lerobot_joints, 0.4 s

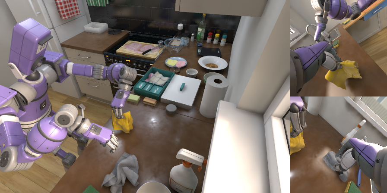R joints 104 40 -44 92 52 -89 30, 641 -210 133, 9 1 -100, 99 9 9, 29, tips 15 25 125, 21 69 125, 4 69 125, -13 69 122. L joints 114 9 -49 50 97 -88 -55, 610 -37 127, 1 -17 -98, 7 98 -17, 0, tips 12 -38 125, 21 -50 125, 3 -50 126, -12 -47 121. Torso joints 370. Base. Camera 934 -534 754, -25 71 -66, 96 29 -5
{"right_j1.pos": 103.9, "right_j2.pos": 39.7, "right_j3.pos": -43.7, "right_j4.pos": 91.9, "right_j5.pos": 51.6, "right_j6.pos": -89.2, "right_j7.pos": 29.7, "right_grip.pos": 30, "right_thumb_x.pos": 14.8, "right_thumb_y.pos": 25.0, "right_thumb_z.pos": 124.5, "right_index_x.pos": 20.6, "right_index_y.pos": 68.7, "right_index_z.pos": 125.4, "right_middle_x.pos": 4.2, "right_middle_y.pos": 68.7, "right_middle_z.pos": 125.3, "right_ring_x.pos": -12.6, "right_ring_y.pos": 68.9, "right_ring_z.pos": 121.7, "left_j1.pos": 114.4, "left_j2.pos": 8.7, "left_j3.pos": -49.3, "left_j4.pos": 49.6, "left_j5.pos": 97.2, "left_j6.pos": -88.0, "left_j7.pos": -54.7, "left_grip.pos": 0, "left_thumb_x.pos": 12.5, "left_thumb_y.pos": -37.6, "left_thumb_z.pos": 124.7, "left_index_x.pos": 21.1, "left_index_y.pos": -49.8, "left_index_z.pos": 125.5, "left_middle_x.pos": 2.9, "left_middle_y.pos": -49.6, "left_middle_z.pos": 125.9, "left_ring_x.pos": -12.5, "left_ring_y.pos": -47.1, "left_ring_z.pos": 121.4, "t1.pos": 369.9, "forward.pos": 0.0, "left.pos": 0.0, "turn_left.pos": 0.0}

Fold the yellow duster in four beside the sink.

{"right_j1.pos": 104.0, "right_j2.pos": 39.7, "right_j3.pos": -43.6, "right_j4.pos": 91.9, "right_j5.pos": 51.7, "right_j6.pos": -89.2, "right_j7.pos": 29.7, "right_grip.pos": 30, "right_thumb_x.pos": 14.9, "right_thumb_y.pos": 24.3, "right_thumb_z.pos": 125.0, "right_index_x.pos": 20.9, "right_index_y.pos": 69.4, "right_index_z.pos": 125.4, "right_middle_x.pos": 4.2, "right_middle_y.pos": 69.4, "right_middle_z.pos": 125.8, "right_ring_x.pos": -12.1, "right_ring_y.pos": 69.0, "right_ring_z.pos": 121.9, "left_j1.pos": 107.9, "left_j2.pos": 14.0, "left_j3.pos": -46.2, "left_j4.pos": 53.7, "left_j5.pos": 102.9, "left_j6.pos": -84.5, "left_j7.pos": -58.9, "left_grip.pos": 0, "left_thumb_x.pos": 20.5, "left_thumb_y.pos": -78.5, "left_thumb_z.pos": 102.4, "left_index_x.pos": 18.5, "left_index_y.pos": -25.5, "left_index_z.pos": 113.0, "left_middle_x.pos": 5.1, "left_middle_y.pos": -36.1, "left_middle_z.pos": 118.2, "left_ring_x.pos": -12.5, "left_ring_y.pos": -47.4, "left_ring_z.pos": 121.7, "t1.pos": 369.6, "forward.pos": -0.1, "left.pos": 0.0, "turn_left.pos": 0.0}
